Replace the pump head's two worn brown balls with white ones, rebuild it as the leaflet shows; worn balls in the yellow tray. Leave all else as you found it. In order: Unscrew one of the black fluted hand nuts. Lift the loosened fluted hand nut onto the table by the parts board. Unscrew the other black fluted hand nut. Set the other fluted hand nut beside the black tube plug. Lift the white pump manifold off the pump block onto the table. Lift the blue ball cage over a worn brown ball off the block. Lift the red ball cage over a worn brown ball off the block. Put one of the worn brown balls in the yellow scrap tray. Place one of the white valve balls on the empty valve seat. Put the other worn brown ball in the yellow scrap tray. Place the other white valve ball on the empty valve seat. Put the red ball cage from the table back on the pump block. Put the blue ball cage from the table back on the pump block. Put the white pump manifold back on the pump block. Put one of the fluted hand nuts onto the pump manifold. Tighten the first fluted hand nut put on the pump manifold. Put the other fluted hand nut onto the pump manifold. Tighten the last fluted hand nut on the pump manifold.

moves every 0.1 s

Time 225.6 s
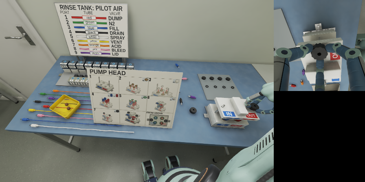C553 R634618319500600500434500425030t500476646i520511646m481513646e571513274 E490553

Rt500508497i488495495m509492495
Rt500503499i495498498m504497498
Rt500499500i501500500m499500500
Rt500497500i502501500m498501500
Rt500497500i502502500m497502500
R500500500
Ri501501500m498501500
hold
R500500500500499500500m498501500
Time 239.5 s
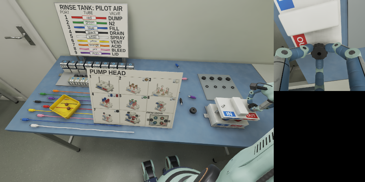C553 R634618319500600500578500563029t500477646i520511646m481512646e571513274 E490553

R499499500500553500500
R500499500500554501500
R500500500501554501500
R500500500500554500500
R499499500500553500500
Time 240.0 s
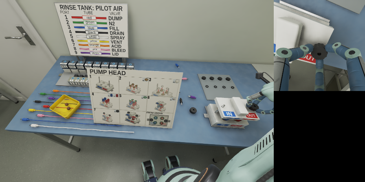C553 R634618319500600500597500477029t500477646i520511646m481512646e571513274 E490553

R499499500500554500500
R500500500500554500500i486494494m511491495
R500500500500554500500
R500499500500553500500
R499500500500554501500
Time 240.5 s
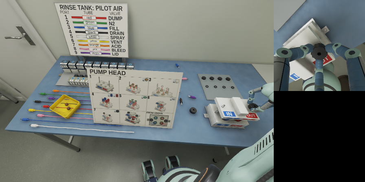C553 R634618318500600500523500403029t500477646i519511646m480511646e571513274 E490553

R499500500500554501500
R500499500500554500500
R500500500500550500500
R499500500500541500500
R500499500500528500500
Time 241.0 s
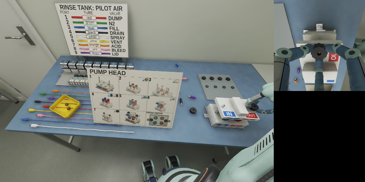C553 R634618318500600500439500420029t500477646i519511646m480511646e571513274 E490553

R500499501500513500500
R500500501500504500500
Ri487493494m512493494
hold
Rt500506498i492495497m508495497
Rt500501500i499499500m501499500
Rt500498500i501501500m498501500
R500500500t500496500i503502500m497502500
Rm497501500
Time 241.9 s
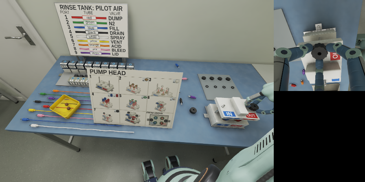C553 R634618319500600500434500425032t500476646i521512647m479512647e571513274 E490553

hold
Ri502501500m498501500
Rt500499500i502501500
R500500500500495500500
R500500500500484500500m499501500
R500500500500471500500
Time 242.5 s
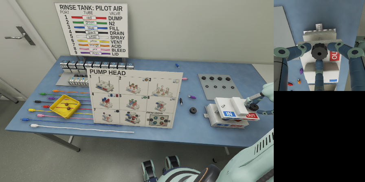C553 R634618319500600500442500418039t500472646i524514647m476513646e571513274 E490553

R500500500500458500500
R500500500500450500500m499501500
R500500500500446499500
R500500500500446499500t500499500
R499500500500446500500
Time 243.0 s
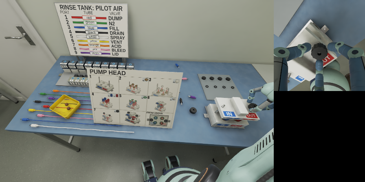C553 R634618319500600500529500404040t500472646i524514647m475514646e571513274 E490553

R500500500500447500500
R500500500500446500500
R500499500500446500500
R500499500500446500500
R500500500501446500500
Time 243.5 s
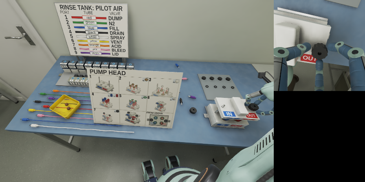C553 R634618319500600500593500463041t500471646i524514647m475514646e571513274 E490553

R500500500501445500500
R500500500500446499500
R500500500500446499500
R500500500500446500500
R501500500500446500500
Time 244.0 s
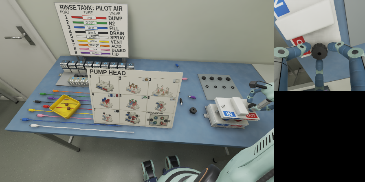C553 R634618318500600501573500568041t500471646i524514647m475514646e571513274 E490553

R500500500500447500500
R500500500500447499500
R500500500500446499500
R500500500500445500500
R500500500500446500500
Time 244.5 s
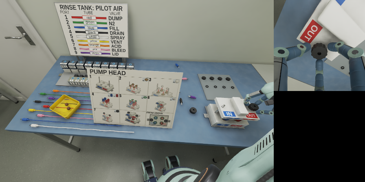C553 R634618319500600500481499598041t500471646i524514647m475514646e571513274 E490553

R500500500500447499500
R500500500500450499500
R500500500500459500500
R500500500500472500500
R500500500500486500500
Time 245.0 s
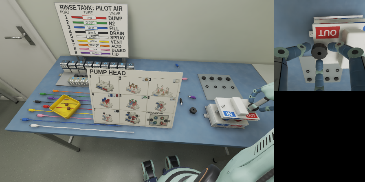C553 R634618318500600500416500554041t500471646i524514647m475514646e571513274 E490553

hold
hold
Rt500503500i497498500m503498500
Rt500504500i496497500m504498500
Rt500504500i496497500m504498500
Rt500504500i496497500m504498500
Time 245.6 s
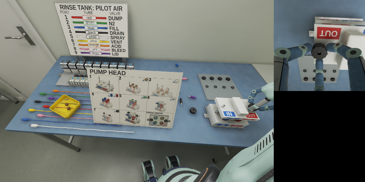C553 R634618318500600500414499551035t500474646i522512647m478513646e571513274 E490553

Rt500504500i499500500m504498500
Rt500501500i497499499m502499500
Rt500509496i487492493m512493494
Rt500515493i479488488m519489489
R500500500500501500500i480488489
R500499500500510500500i481489490
R500499500500522500500t500513494m518490491
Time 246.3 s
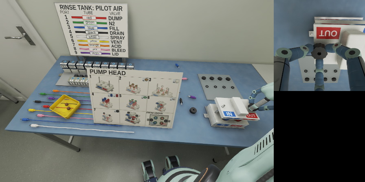C553 R634618318500600500418500557029t500477646i520511646m481512646e571513274 E490553

R500499500500536500500
R500499500500547500500m517489491
R500499500500552500500t500515493i478489488m519488489
R500499500500553500500t500517492i476488487m521486487
R500499500500553501500t500519490i474486484m524485485
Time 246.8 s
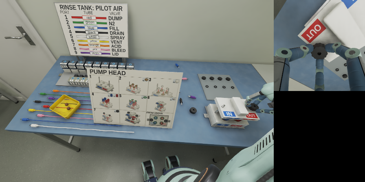C553 R634618318500600500487500599028t500478646i520510646m481512646e571513274 E490553

R500499500500555501500
R500499500500554500500
R500499500500554500500t500519491
R500499500500554500500
R500499500500554501500
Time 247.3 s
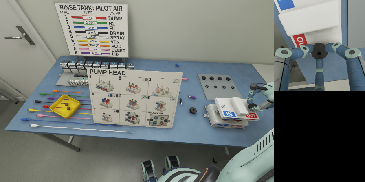C553 R634618318500600500578500563028t500478645i520510646m482512646e571513274 E490553

R500499500500554501500
R500499500500553500500
R499499500500554500500i473487485
R499499500500554500500
R500499500500553500500
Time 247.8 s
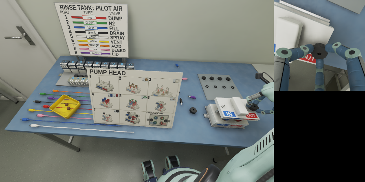C553 R634618318500600500597500477028t500478646i520510646m481512646e571513274 E490553

R500499501500554500500
R500499500500554500500m523484485
R500499500500554501500
R500499500500555501500
R500499500500554500500
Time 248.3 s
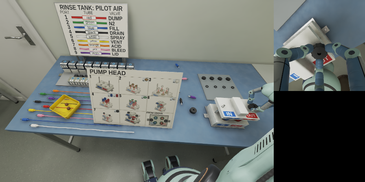C553 R634618318500600500532500405028t500478646i519511646m481511646e571513274 E490553

R500499501500554500500
R500499501500554500500
R500499500500546500500
R500499501500535500500
R500499501500521500500t500518492i475488486m522485487
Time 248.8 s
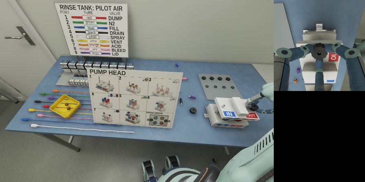C553 R634618318500600500439500421028t500478646i519511646m481511646e571513274 E490553

Rt500514494i480490490m517488490
Rt500516492i477489487m520486488
Rt500518491i475488485m522485486
Rt500517492i477489487m520486488
Rt500507497i490495496m509494496
Rt500499500i501500500m499500500
Rt500497500i502501500m498501500
Rt500495500i504502500m496502500
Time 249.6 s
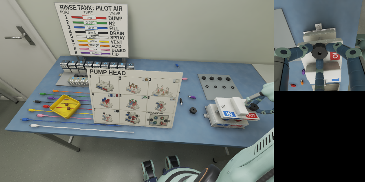C553 R634618319500600500434500425033t500475646i522512647m479513646e571513274 E490553

R500500500
Rt500498500
Rt500499500i502502500m498501500
Rm498501500
R499492500
R497482500500497500500t500499501
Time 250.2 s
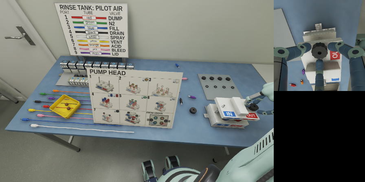C553 R634617319500600500434500425040t500472646i525514647m476514646e571513274 E490553

R488478501500483500500
R476479503500466500500
R469485505500457500500t500499500
R467491506500453500500
R468496506500453500500
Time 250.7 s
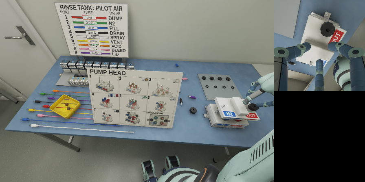C553 R622607321500600500489500401042t500471647i525515647m475515646e561509268 E490553

R468498505500453500500
R467501505500452501500
R467503505500453501500
R467505506500453500500
R467507506500452500500
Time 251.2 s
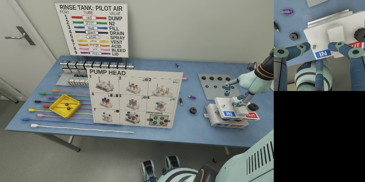C553 R604608323501600500570500429042t500470647i525515647m475515646e552507263 E490553

R467510505500452501500
R467512505500452501500
R467516506500453500500
R468521506500454500500
R469529505500455501500
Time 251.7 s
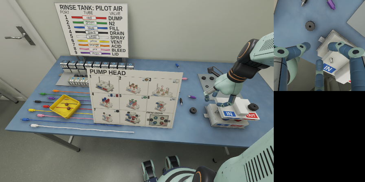C553 R586616326501600500599499511042t500470647i525515647m475515646e549506262 E490553

R472536505500459501500
R479536504501470501500
R488531502501483501500
R495522501501493500500
R499514500500498500500
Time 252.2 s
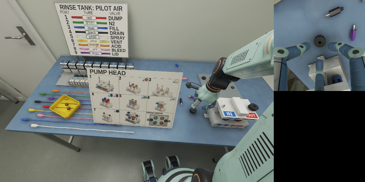C553 R576633328500600500584500555042t500470647i525515647m475515646e551509270 E490553

R500507500
hold
hold
R501508500t500499500i502501500m498501500
R502517501
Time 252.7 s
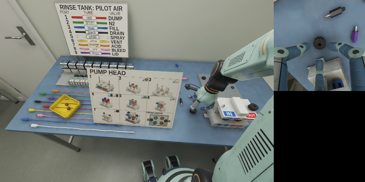C553 R576636328500600500583500555043t500470647i525515647m475515646e552510272 E490553

R502521501
R501520501t500499500
R500516500
R499511500
R500505500
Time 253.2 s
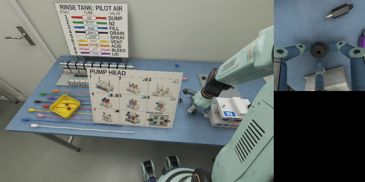C553 R577645328500600500584500555046t500469647i527516647m473516646e555513279 E490553

R500501500
hold
hold
Rt500505500i496497500m503498500
hold
Rt500505500i496497500
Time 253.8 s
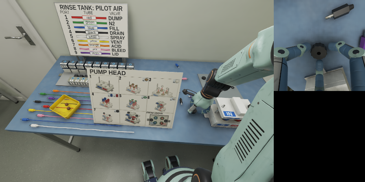C553 R577646328500600500584500555041t500472647i525514647m475515646e555513280 E490553

Rt500505500i495498500m503498500
Rt500505500i495498500m503498500
Rt500505500i495498500m503498500
Rt500505500i495497500m503498501
Rt500502499i497498498m502499499
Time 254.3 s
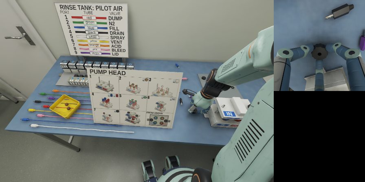C553 R577646328500600500584500555031t500478647i520512647m478513647e555513280 E490553

Rt500506497i492495496m507496497
Rt500510495i487492493m512493494
R500499500t500511495i486492493m513492494
R500491500501499500500
R501481499501496500500
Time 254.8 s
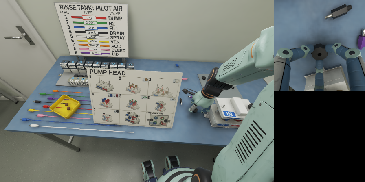C553 R577644328500600501583500556029t500479646i519512646m479512646e554512278 E490553

R505469497500482500500t500508497i489493495m510494496
R509462497500466500500t500506497i491494496m508495496
R512463496500456500500t500507497m509495496
R513468496499452499500t500508497i489493495m511494496
R513472496499450499500t500510496i488493494m512493495
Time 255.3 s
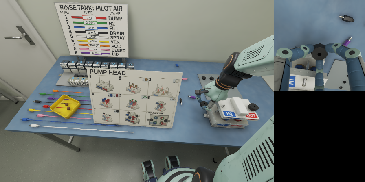C553 R582625326500600501526499597029t500478646i519511646m479512646e551508266 E490553

R514476496500449500500i487493494
R514478495500448500500
R514480496500449499500
R514482496500449499500
R514483496500448499500
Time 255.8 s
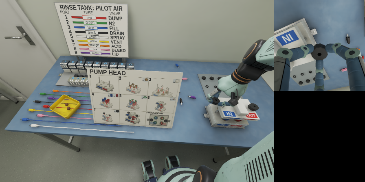C553 R590613324499600501435499576029t500478646i519511646m479512646e549506260 E490553

R513485496500449499500
R513487495500449499500
R514489496500449499500
R514491496500449499500
R513496496500450499500
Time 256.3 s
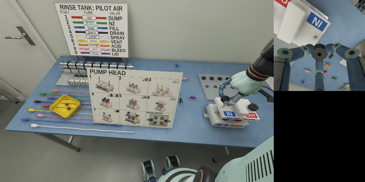C553 R598607322500600501400500491029t500478646i519511646m479512646e549506259 E490553

R512502496500454499500
R510509497500465499500
R506514498500478499500
R502512499499490500500
R500507500t500509497i489494496m510494496
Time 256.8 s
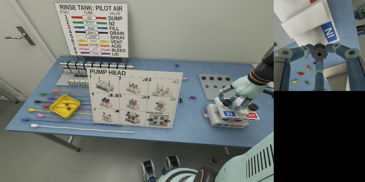C553 R601612320499600500415499448029t500478646i519511646m479512646e551506262 E490553

R500503500t500507498i491495497m508495497
R500501500i491495496
hold
Rt500507497
hold
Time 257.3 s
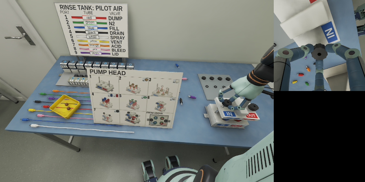C553 R601612321500600500415500448030t500478647i519511646m479512646e552507262 E490553

R501502500
R501504500501500499500
R501505500
R500504500
R500504500
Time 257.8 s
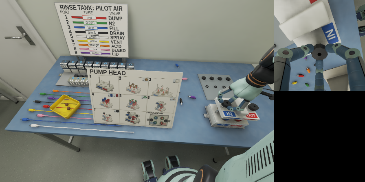C553 R602614321500600501415501448030t500478646i519511646m479512646e552507263 E490553

R500505500
R500505500
R500505500
R500505500
R500504500
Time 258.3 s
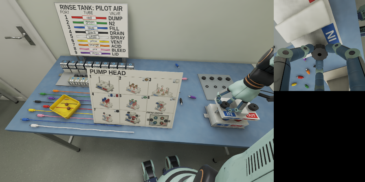C553 R601617321500600501415501448029t500479646i519512646m479512646e553507264 E490553

R500500500t500508497i490494496m510493496
Ri489493495m511493495
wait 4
R501500500500512500500t500507497i491495496m508495496
R500500500500526500500
R500500500500539501500m508494496
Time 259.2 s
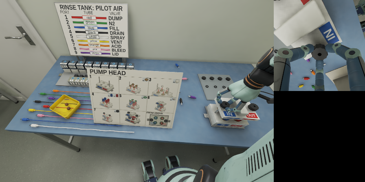C553 R601617320501600501406501465030t500479646i519511646m479513646e553507264 E490553

R500500500500549501500
R500500500500553501500
R500500500500555500500t500508497i488494495m510492495
R500500501500554500500t500509496i487493494m511492494
R500500501500554501500t500510496i486493494m512491494
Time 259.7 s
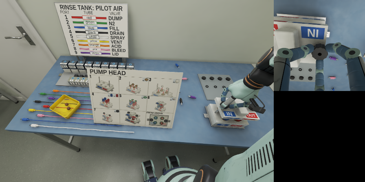C553 R601617320501600500418500557029t500479646i520511646m480513645e553507264 E490553

R500500501500554501500
R500500501500554500500m511491495
R500500501500554500500
R500500501500554501500
R501500502501554501500
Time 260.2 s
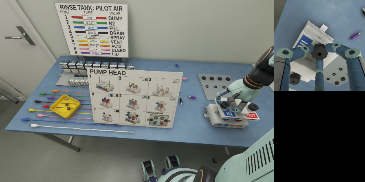C553 R601617320500600500505500600029t500478646i520511646m480512646e553507264 E490553

R501500502501555500500
R501500501500555500500
R501500501500553500500
R501500502500554500500
R501500501500555500500i486496495
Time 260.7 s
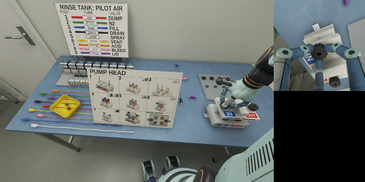C553 R601617321500600500588500548029t500478646i519510646m479511646e553507264 E490553

R502500501501554500500
R502500501501554500500
R502500501500554501500
R502501501500554501500
R502501500500554500500
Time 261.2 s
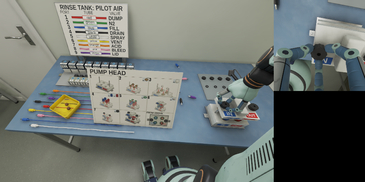C553 R601617321500600500591500460029t500478646i518511646m478511646e553507265 E490553

R501500500500554500500i489494494m513494494
R501500500500554500500
R501501500500554500500
R501500500500554500500
R501500499500552500500
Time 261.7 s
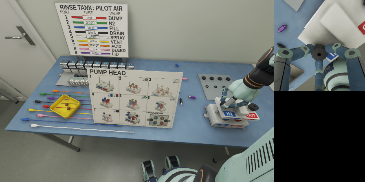C553 R601617321500600500504500400029t500478646i518511646m479512646e553507264 E490553

R501500499500545500500
R501500500500533500500
R501500500500518500500
R501500500500506500500
hold
